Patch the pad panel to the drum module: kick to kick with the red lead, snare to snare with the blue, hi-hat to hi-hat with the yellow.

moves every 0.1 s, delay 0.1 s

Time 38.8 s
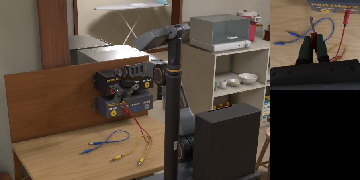C519 R478690774468587538576500565012e532628682

R502486512500514500500
R501492507500507500500
hold
hold
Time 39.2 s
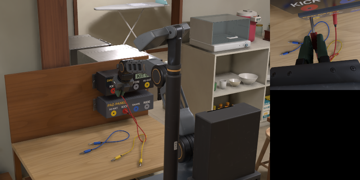C519 R479684779476587544588500548012e531630684

hold
R497500503
R495500506
R493500509499500500500
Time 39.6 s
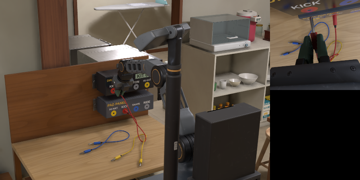C519 R478684780476587544588500548012e530630684

R493500511
R493500512
R494500512
R494500511
